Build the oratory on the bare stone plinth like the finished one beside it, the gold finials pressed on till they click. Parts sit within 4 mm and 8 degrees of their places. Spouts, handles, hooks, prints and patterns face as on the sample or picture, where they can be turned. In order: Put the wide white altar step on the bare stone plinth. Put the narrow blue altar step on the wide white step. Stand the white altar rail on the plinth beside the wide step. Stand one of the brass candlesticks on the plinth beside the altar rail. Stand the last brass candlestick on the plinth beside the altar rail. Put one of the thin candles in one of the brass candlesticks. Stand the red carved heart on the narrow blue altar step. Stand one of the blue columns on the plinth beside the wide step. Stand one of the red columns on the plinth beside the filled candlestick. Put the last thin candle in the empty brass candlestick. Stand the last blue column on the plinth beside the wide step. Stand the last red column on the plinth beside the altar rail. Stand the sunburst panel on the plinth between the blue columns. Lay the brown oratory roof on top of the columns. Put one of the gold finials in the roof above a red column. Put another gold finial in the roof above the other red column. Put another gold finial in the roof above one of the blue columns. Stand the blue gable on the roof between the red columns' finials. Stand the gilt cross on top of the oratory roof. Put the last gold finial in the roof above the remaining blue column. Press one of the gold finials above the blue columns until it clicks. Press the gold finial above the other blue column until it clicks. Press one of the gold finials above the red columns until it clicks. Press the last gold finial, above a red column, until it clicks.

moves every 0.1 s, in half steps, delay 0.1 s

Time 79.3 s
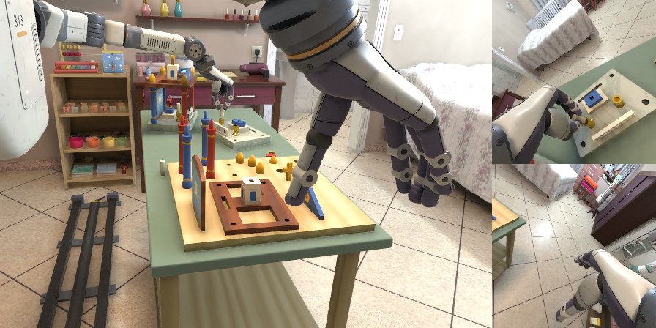C522 R525542328500600500596500527096t515488623i521606624m504606625r487607622l472604602e436487271 L478587584500600500414500449005t515466624i524446625m507445625r490459562l478461556e383525540

L500504497506498503500
L500506494508498506500
L500506494506500506500
L501506499
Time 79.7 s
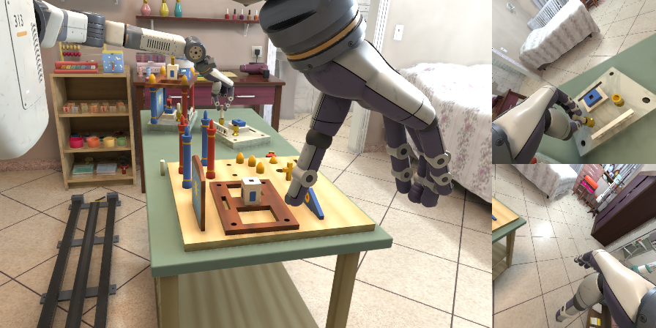C522 R525542328500600500596500527096t515488623i521606624m504606625r487607622l472604602e436487271 L478588583497600503414499449005t515466624i524446625m507445625r490459562l478461556e383525540

L500506500
L500508500
L500508500
L500508500
